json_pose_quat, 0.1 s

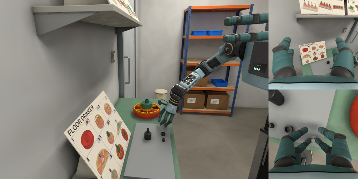R 428 -325 41, 40 -5 -92, -14 -99 0, 25, tips 18 -21 131, 19 20 131, -19 13 132, -19 -12 132. L 477 151 567, 76 -65 -7, -65 -76 1, 112, tips 19 66 131, 19 -66 131, -19 -66 131, -19 66 131. Base. Camera 814 531 560, -22 -92 -31, -97 24 -1
{"right": {"position": [0.428, -0.325, 0.041], "rotation": [0.012, 0.976, -0.071, 0.205], "gripper": 0.025, "thumb": [0.018, -0.021, 0.131], "index": [0.019, 0.020, 0.131], "middle": [-0.019, 0.013, 0.132], "ring": [-0.019, -0.012, 0.132]}, "left": {"position": [0.477, 0.151, 0.567], "rotation": [0.240, 0.688, -0.249, 0.638], "gripper": 0.112, "thumb": [0.019, 0.066, 0.131], "index": [0.019, -0.066, 0.131], "middle": [-0.019, -0.066, 0.131], "ring": [-0.019, 0.066, 0.131]}, "base": [0.000, 0.000, 0.000]}

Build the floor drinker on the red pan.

{"right": {"position": [0.429, -0.325, 0.056], "rotation": [0.012, 0.976, -0.071, 0.206], "thumb": [0.018, -0.020, 0.131], "index": [0.019, 0.021, 0.131], "middle": [-0.019, -0.002, 0.126], "ring": [-0.019, 0.003, 0.126]}, "left": {"rotation": [0.239, 0.688, -0.249, 0.638]}}
